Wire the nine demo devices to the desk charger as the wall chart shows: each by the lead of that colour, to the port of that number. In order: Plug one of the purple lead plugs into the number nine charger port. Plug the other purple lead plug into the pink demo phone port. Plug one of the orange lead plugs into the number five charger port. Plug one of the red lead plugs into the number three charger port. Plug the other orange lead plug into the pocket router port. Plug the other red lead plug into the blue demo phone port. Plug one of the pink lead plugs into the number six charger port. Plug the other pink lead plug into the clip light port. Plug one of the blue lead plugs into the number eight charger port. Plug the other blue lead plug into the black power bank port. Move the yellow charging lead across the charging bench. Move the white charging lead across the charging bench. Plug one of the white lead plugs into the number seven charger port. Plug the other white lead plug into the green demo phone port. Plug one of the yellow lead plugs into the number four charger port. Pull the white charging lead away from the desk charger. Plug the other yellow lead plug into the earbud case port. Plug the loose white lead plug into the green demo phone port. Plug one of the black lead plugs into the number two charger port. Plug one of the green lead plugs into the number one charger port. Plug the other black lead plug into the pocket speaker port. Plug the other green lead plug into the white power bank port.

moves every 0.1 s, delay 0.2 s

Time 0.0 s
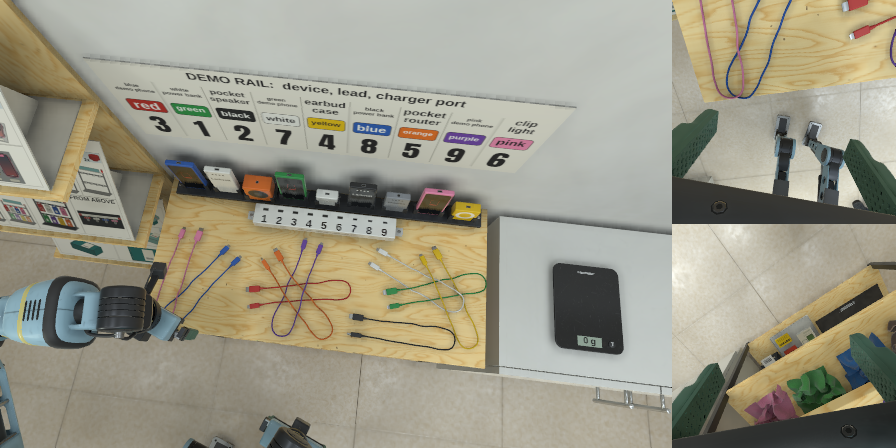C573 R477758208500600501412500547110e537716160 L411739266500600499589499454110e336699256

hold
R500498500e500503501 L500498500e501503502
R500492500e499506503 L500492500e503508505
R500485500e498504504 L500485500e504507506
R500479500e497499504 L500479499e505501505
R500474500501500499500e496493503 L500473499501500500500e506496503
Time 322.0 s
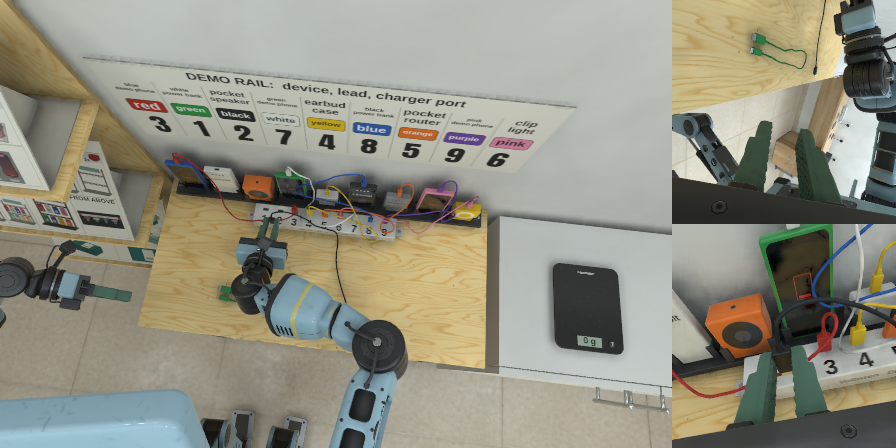C573 R460759332512543590599500487015e519712249 L386743280586550489550413494022e292714224

R505513519
R503521512501500500500
R501521506
R501516502e495506500
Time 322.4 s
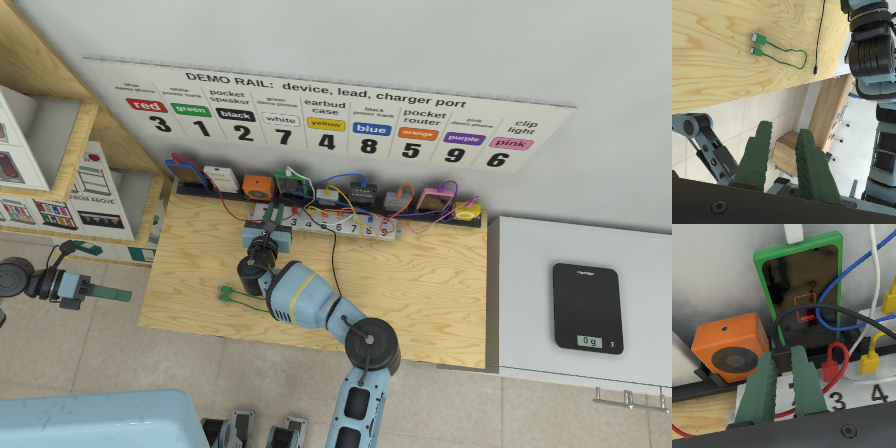C573 R462762340512542590599500487015e516714250 L386743280586550489550414494022e292714224

R500511500
R500507500
hold
hold
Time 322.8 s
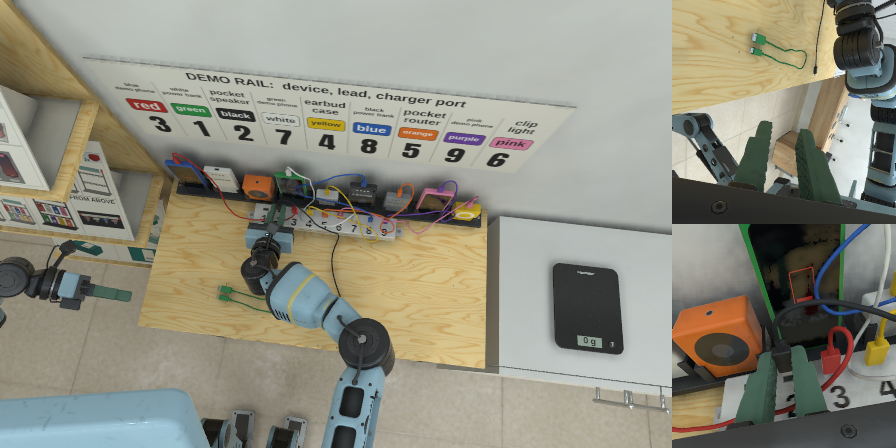C573 R462769342512542590599500487015e513718250 L386743280586550489550413494022e292714225

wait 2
R500501500
R500504500
R500506500
R500505500
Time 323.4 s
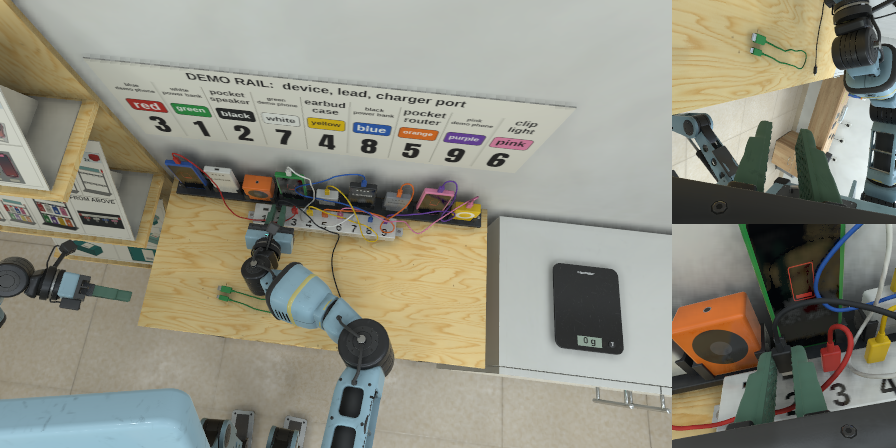C573 R462770342512542590599500487015e513718250 L386743280586550489550413494022e292714224

R500505500
R500506500
R500506500
R500507500
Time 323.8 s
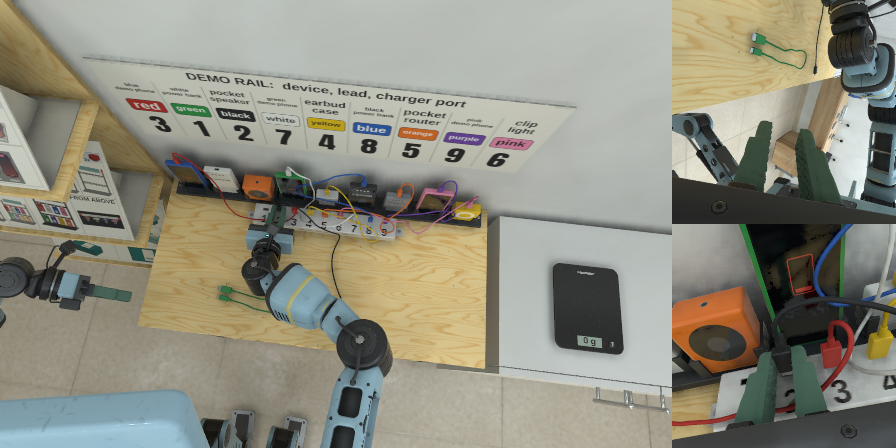C573 R462771342512541590599500487015e513719249 L386743280586550489550413494022e292714224

R500508500
R500509500
hold
R500508500
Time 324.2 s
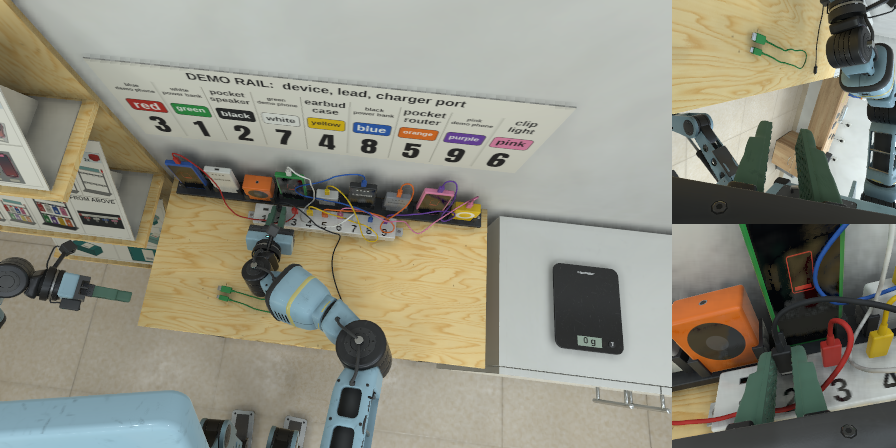C573 R462772342512540591599500486015e512720249 L386743280586550489550413494022e292714224

hold
R500508500
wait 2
R500509500
R500510500
R500511500
R500511500
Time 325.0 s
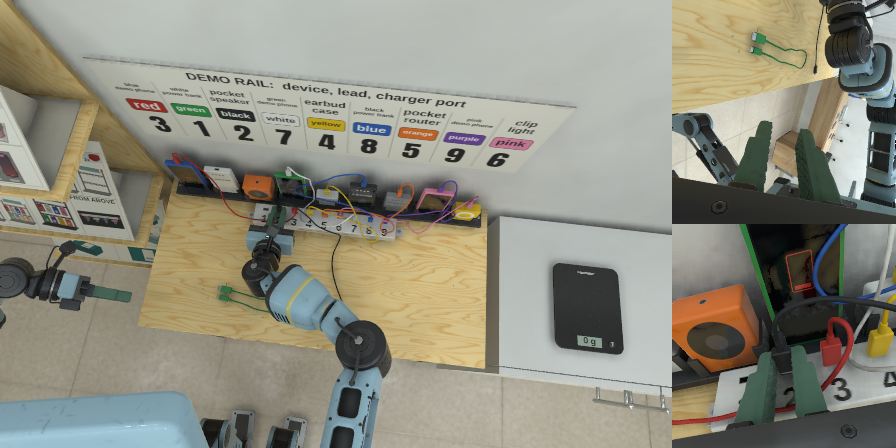C573 R462772342512540591599500486015e512720249 L386743280586550489550413494022e292714225

R500509500
R500510500
R500511500
R500512500
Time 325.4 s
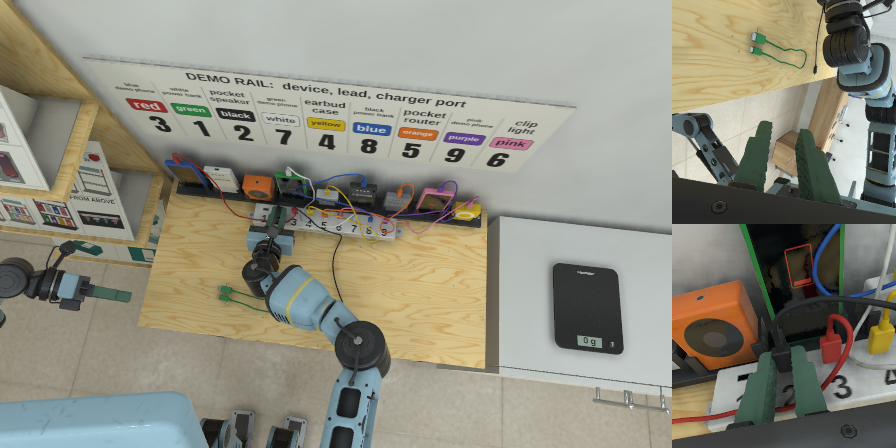C573 R462773342512540591599500486015e512721249 L386743279586550489550413493022e292714225

hold
hold
R500504501498500500500
R500505500497500500500
R500503500
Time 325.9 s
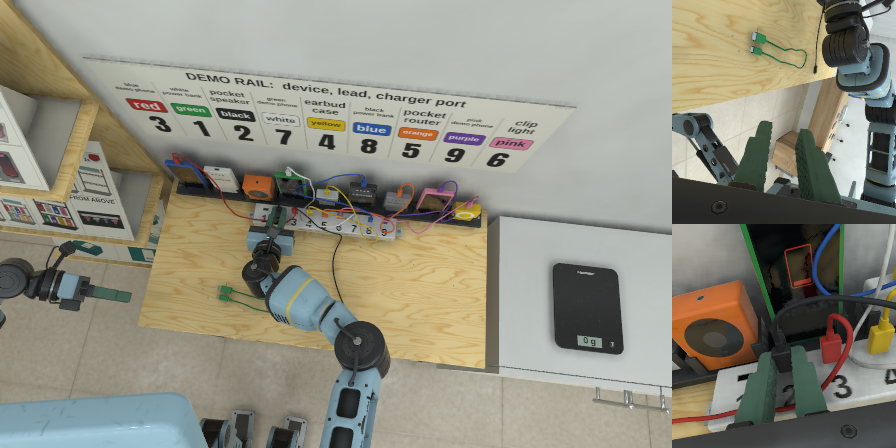C573 R462773342513539591599500486015e512721249 L386743279586550489550413494022e292714224

R500500500
hold
hold
R500500500500500500512
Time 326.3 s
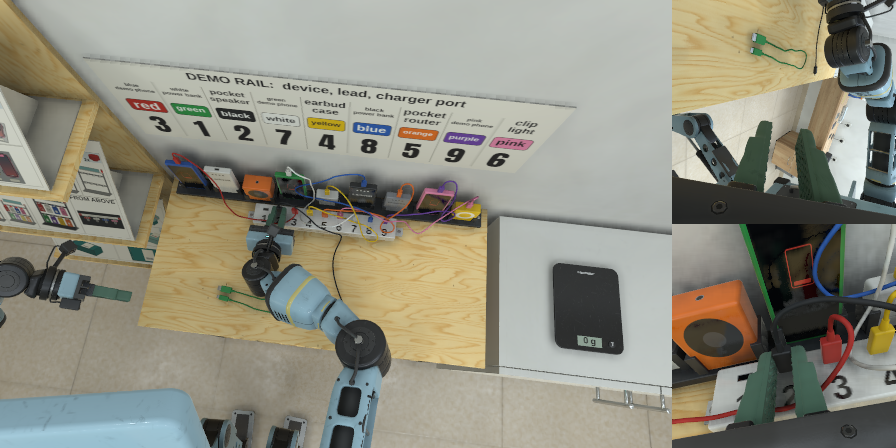C573 R462773342513541590599500486015e512720249 L386743280586550489550413494022e292714224

hold
hold
hold
hold
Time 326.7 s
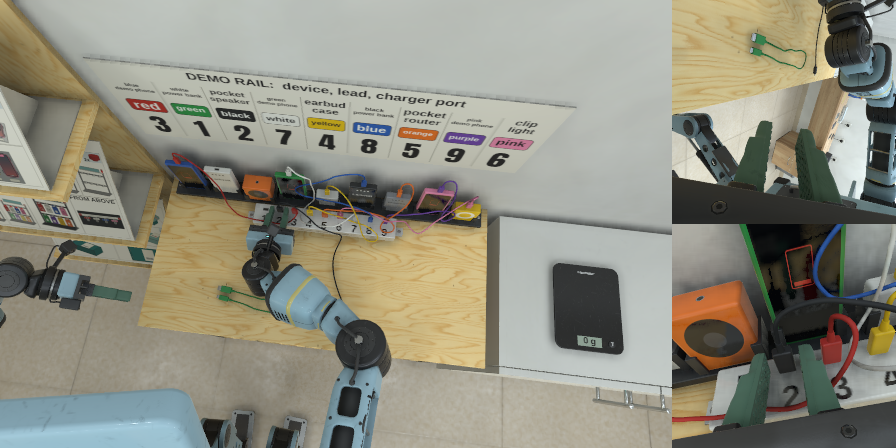C573 R462773342513541590599500486027e512720249 L386743280586550489550413494022e292714224

hold
R498496486499500501500
R497492473498501503500
R496492470494506512500
R494494472490511522500
R491494474487514527500
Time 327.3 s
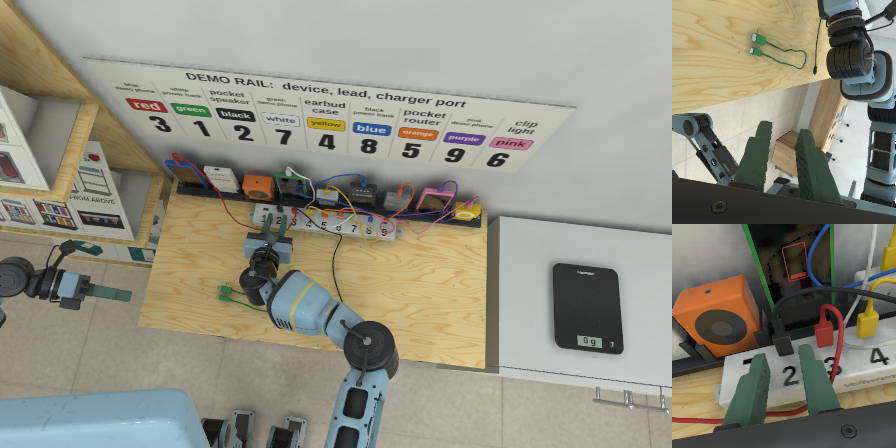C573 R461770333512546588598508483027e518719248 L386743280586550489550413494022e292714224

R489493475486515527505
R486492476486515526500
R483491478485515525500e499501500
R480490479484516524500
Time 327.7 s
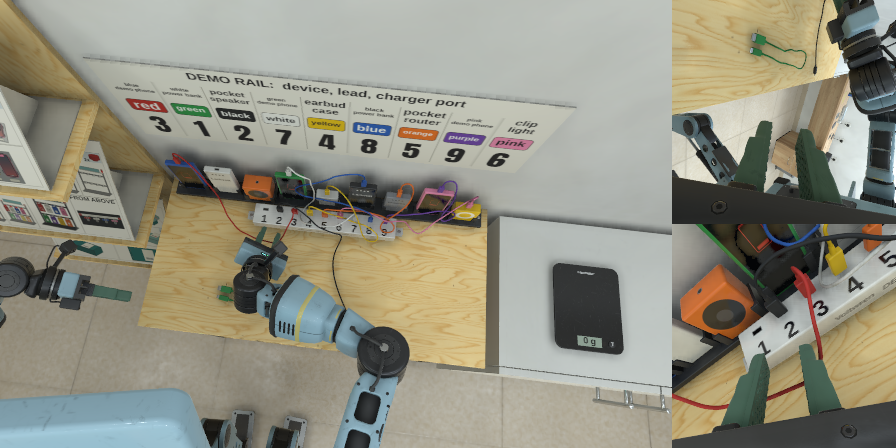C573 R457768323507564576585536461032e521721246 L386743280586550489550413494022e292714224

R477489480484516524500
R477490481484517523500
R479490480483518522500
R480494477482517521500
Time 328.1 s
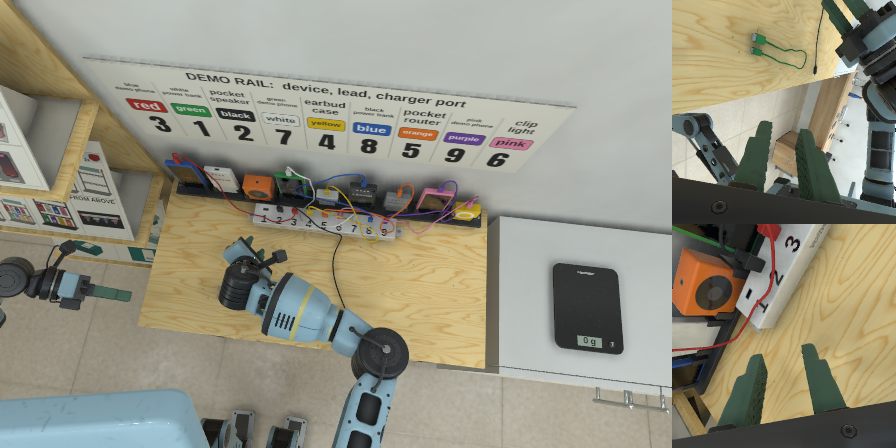C573 R448763313496581559554551433032e520722246 L386743280586550489550413494022e292714224

R481496474482517520500
R482500472481518519500
R484503471479518519500
R486511472478517518500
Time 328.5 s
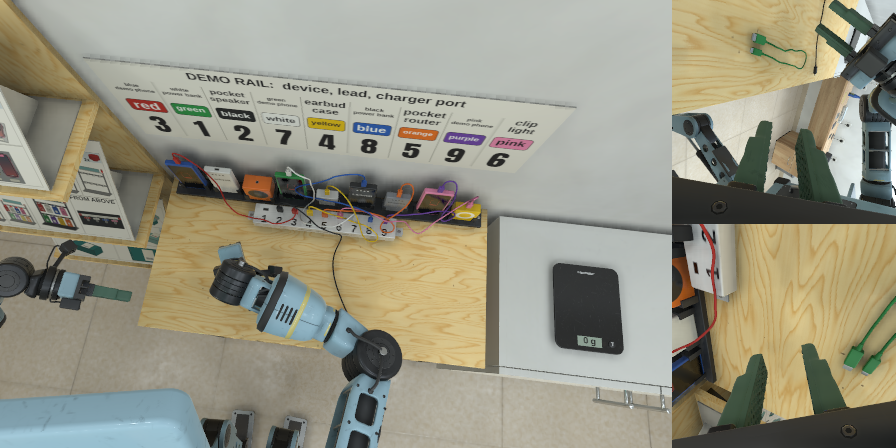C573 R439760303481590538517541411032e516727245 L386743280586550489550413494022e292714224

R488517476478517516500
R491522483482514513500
R494524490486510509500
R496524496492505505500
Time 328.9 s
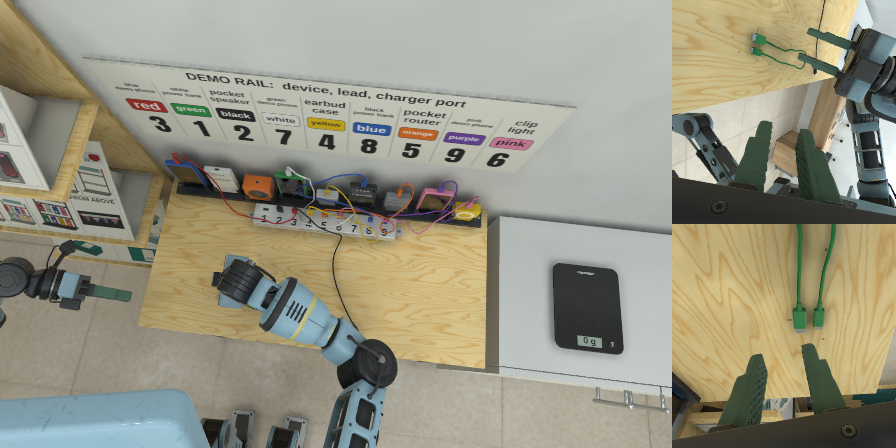C573 R433766291463592515485511402032e514736241 L386743280586550489550413494022e292714224

R497521499
R499513500
R500504500
hold
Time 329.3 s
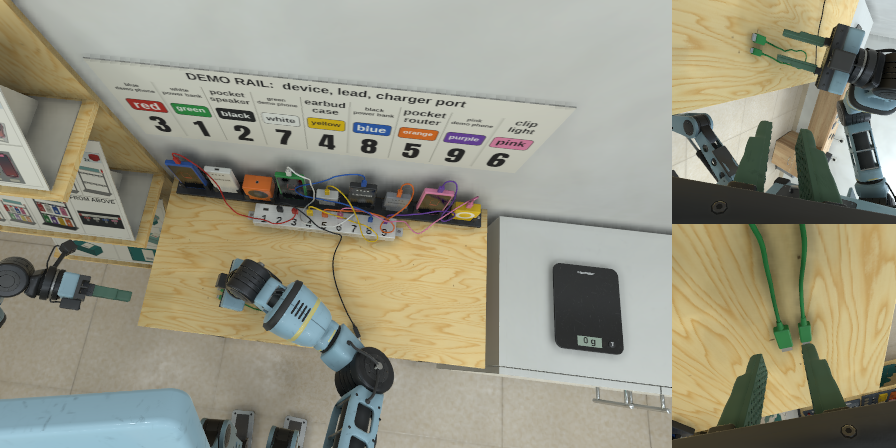C573 R431776290458590509478499402032e513743237 L386743280586550489550413494022e292714224

hold
R493502502500500499489
R485503503
R481503504
R480505504
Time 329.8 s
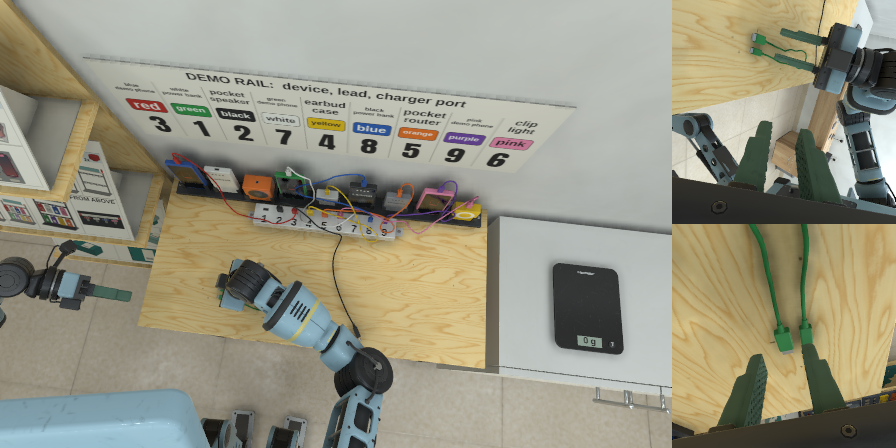C573 R430776290459591509478500402031e512743238 L386743280586550489550414494022e292714224

R482509504501501500500
R485512503
R491513501
R497512501
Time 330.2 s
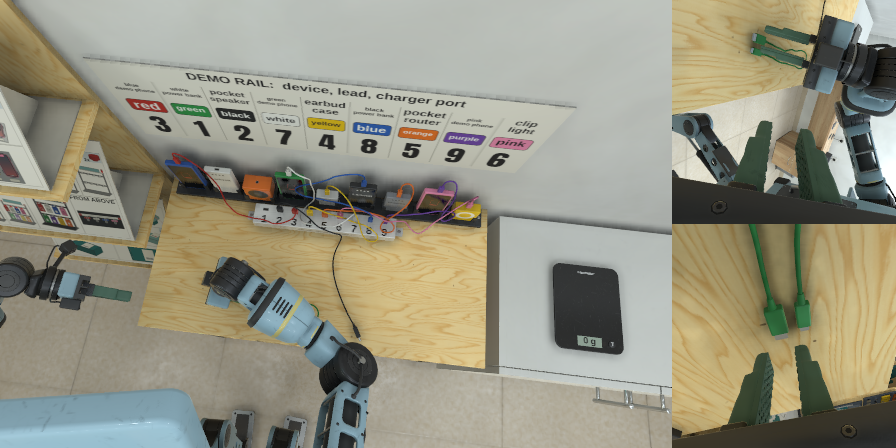C573 R421779292459591510477500403021e503743240 L386743280586550489550414494022e292714225

R499509500
R499506500
R500503500
hold
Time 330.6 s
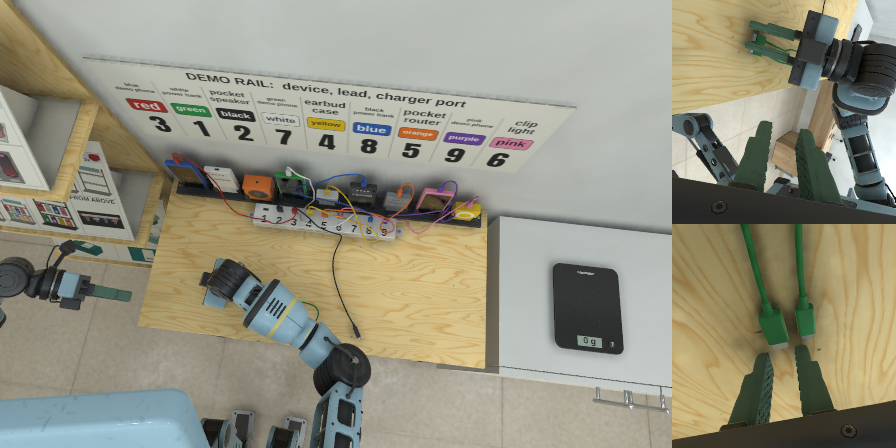C573 R419784292459591510477500403021e502744239 L386743280586550489550413494022e292714225

hold
R506501499
R512501497
R515501497
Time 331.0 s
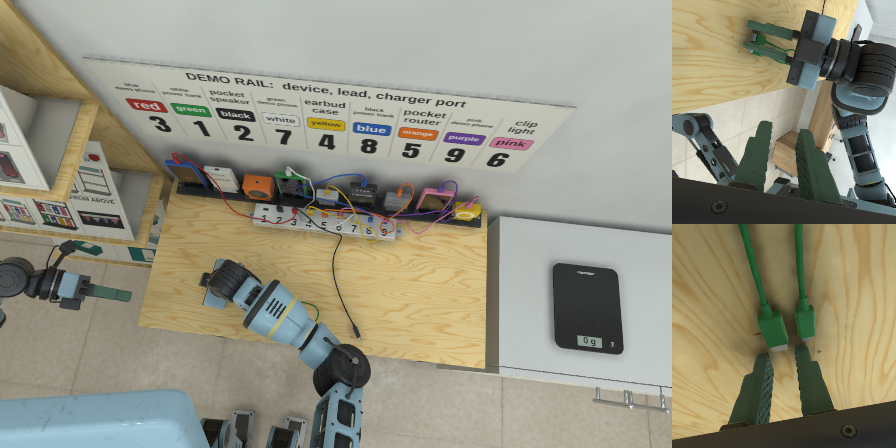C573 R419784292459591510477501403021e502745239 L386743280586550489550413494022e292714224

R515501497
R514501497e514499498
R513501497
R509501499
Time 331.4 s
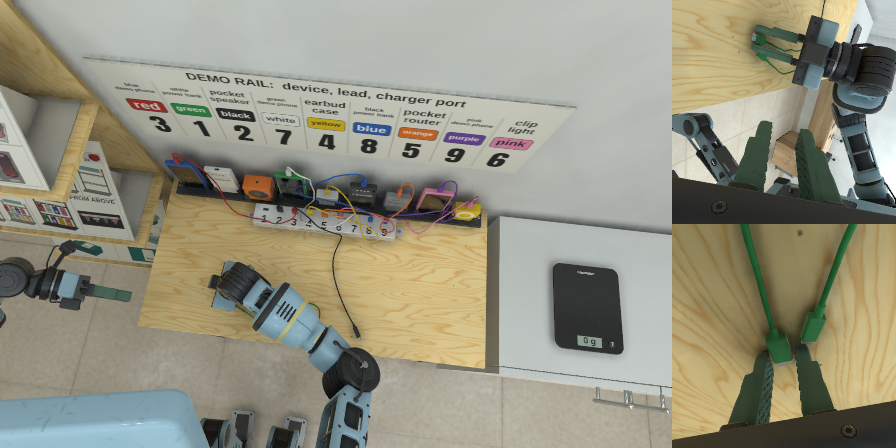C573 R425784291458590510477501403021e508745237 L386743280586550489550413494022e292714224

R504501500
hold
hold
hold
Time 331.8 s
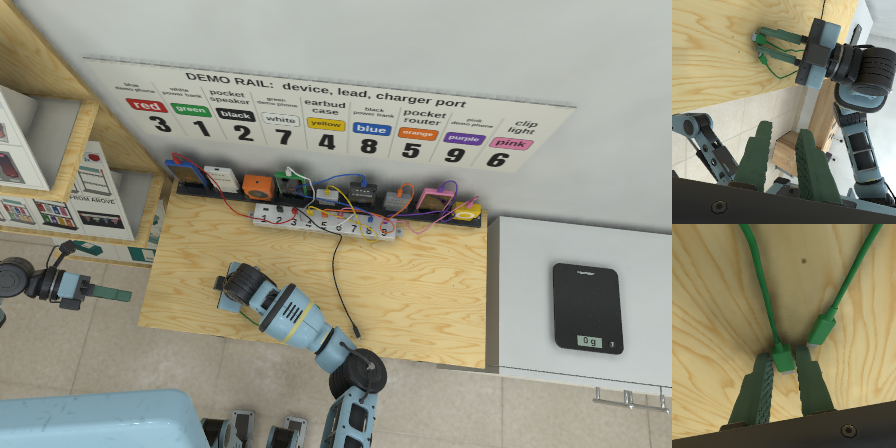C573 R428784290459591510477501403021e510745236 L386743280586550489550413494022e292714224

R501501500500500500479
hold
hold
hold
R500499500
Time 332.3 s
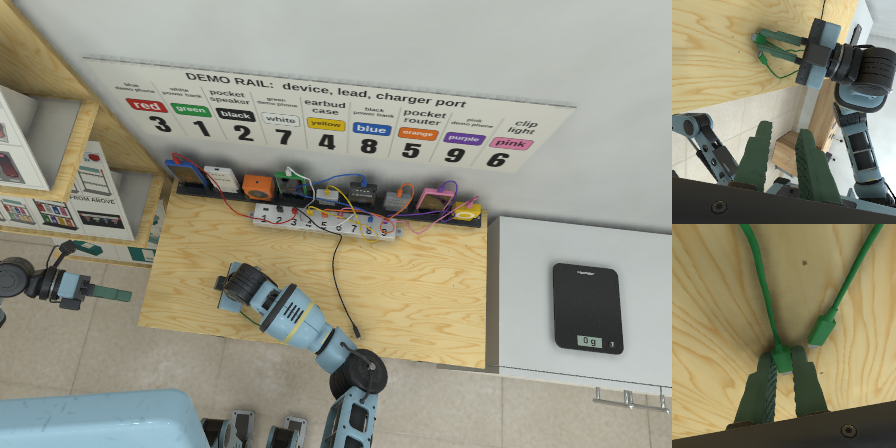C573 R428784290459591510477501403015e510745236 L386743280586550489550413494022e292714225

R500487500500500499500
R499474501501498498500
R501470501506491491500
R503474502512484483500
R504475503514481480500
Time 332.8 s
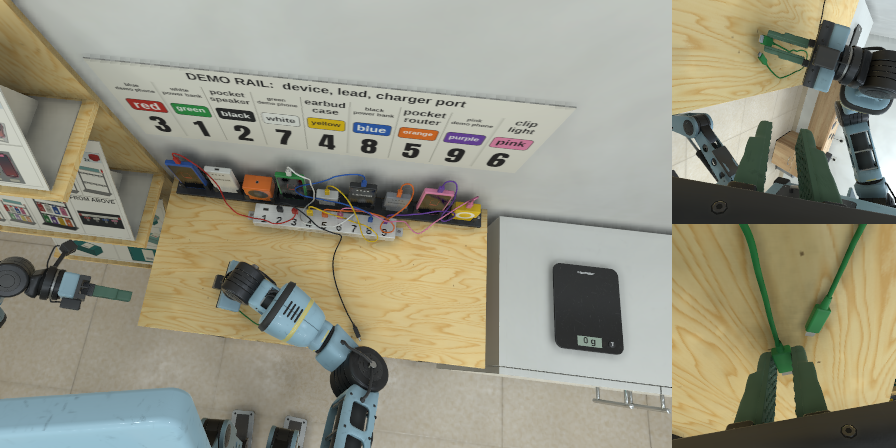C573 R428777290462592511480503402015e510740240 L386743280586550489550413494022e292714225

R505475505514481479500
R506476510515481479500
R507478515515481479500
R508483521514481479500
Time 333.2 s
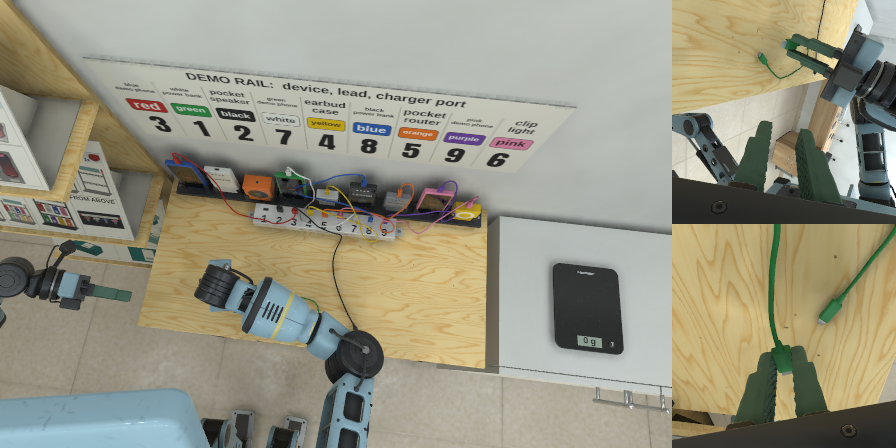C573 R430767292483596521508523403015e507731246 L386743280586550489550413494022e292714225

R509488525514481480500
R510493527514481480500
R510496528515481479500
R509497529515481479500
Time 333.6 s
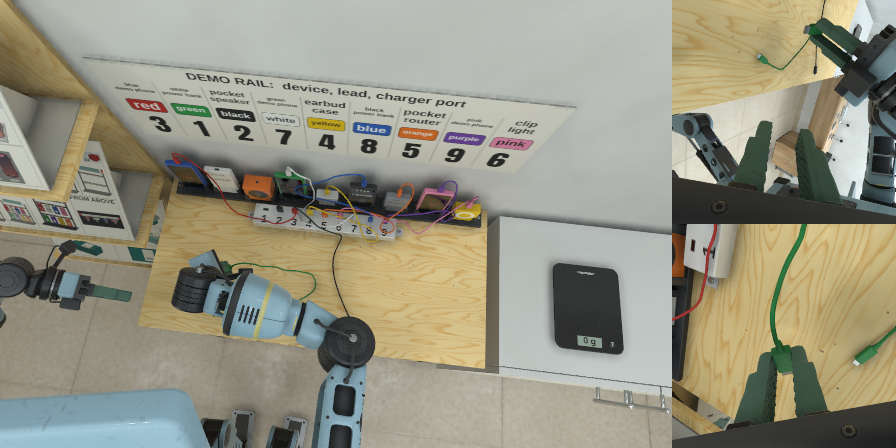C573 R433760300505591541545534417015e503719252 L386743280586550489550413494022e292714225

R510498529515481480500
R510501527515480480500
R510503526515480480500
R511506524514481480500e505491501
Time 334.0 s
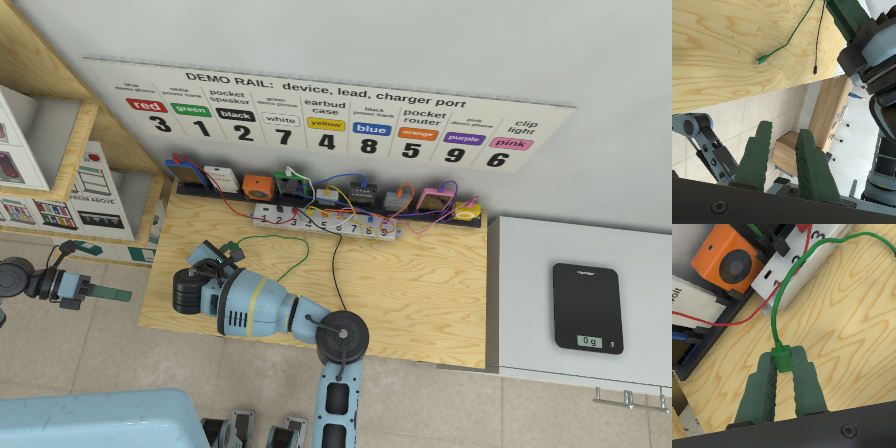C573 R438758313517576563576530443015e502712254 L386743280586550489550413494022e292714225

R511509522514481480500
R510509517513483483500
R509511513510487486500
R508513511506493492500
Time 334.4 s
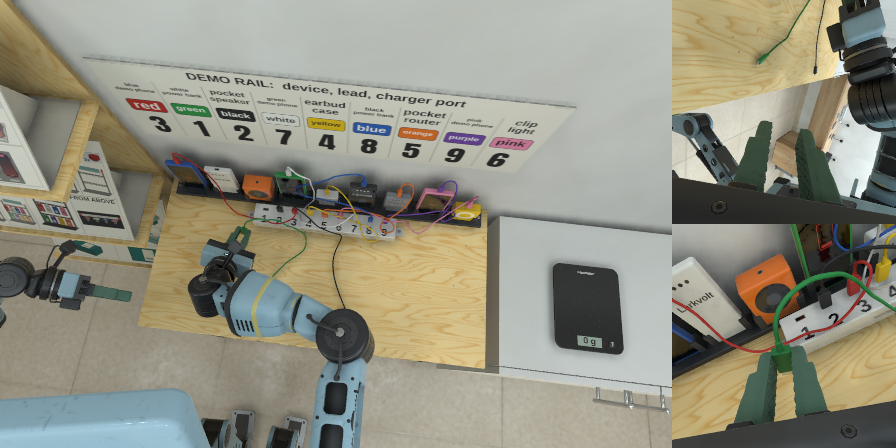C573 R443760324516554582596511474015e504709254 L386743280586550489550413494022e292714225

R508514509
R506509505
hold
hold
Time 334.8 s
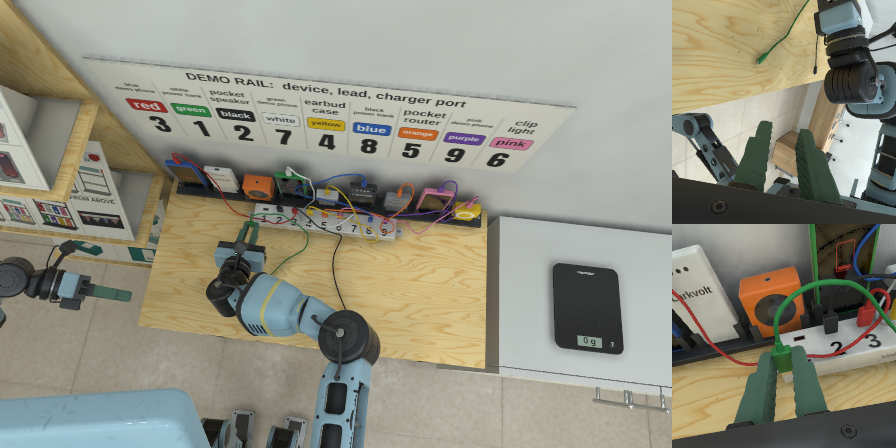C573 R446766329513544589599500486015e505711253 L386743280586550489550413494022e292714224

hold
hold
hold
hold
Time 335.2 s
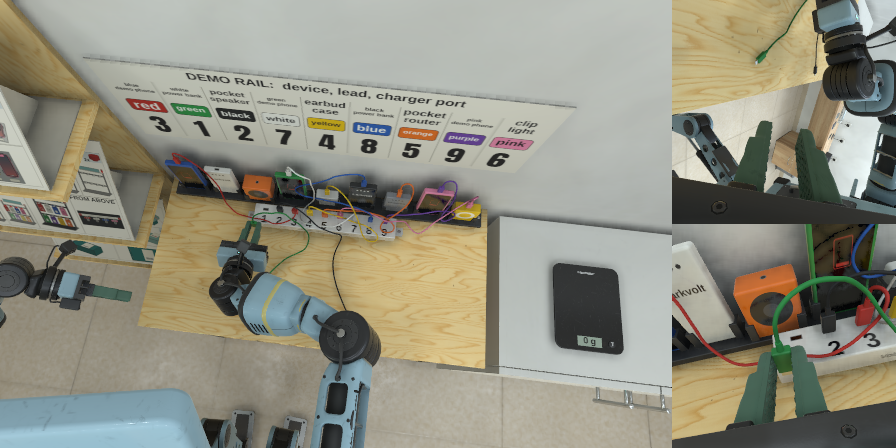C573 R447766329513544589599500486015e506712253 L386743280586550489550413494022e292714224

R500500500500499500500
hold
R502494504
R504487509
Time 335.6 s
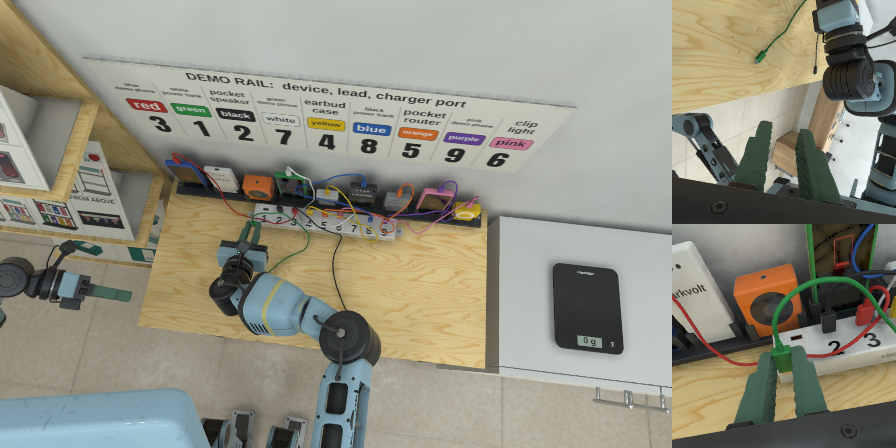C573 R447766329512544589599500486015e506712253 L386743280586550489550413494022e292714224

R507486516
R508491522
R508501524501499500500
R507511521
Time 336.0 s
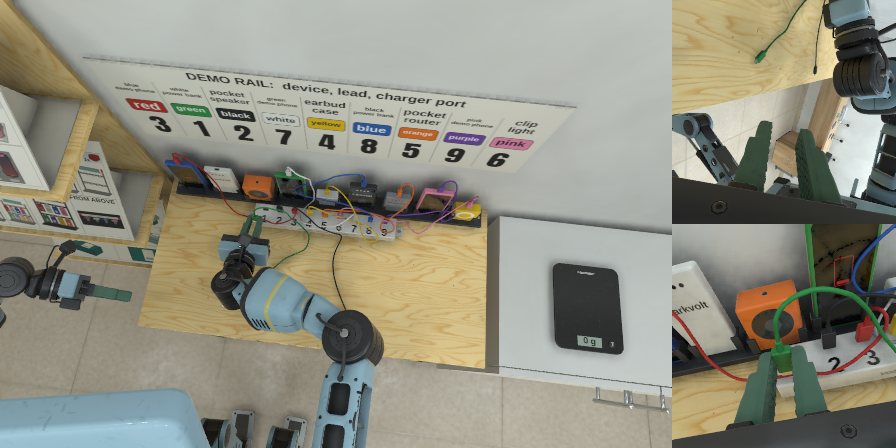C573 R449762333512544589599500487015e507709253 L386743280586550489550413494022e292714225

R504517514
R501516506
R500511502
R500507500
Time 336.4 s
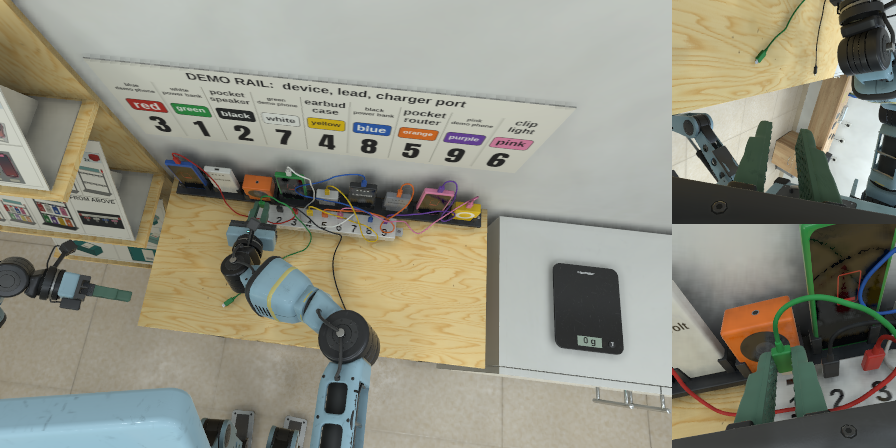C573 R452767343511543590599500487015e504713253 L386743280586550489550414494022e292714225

R500504500
R500502500
hold
hold
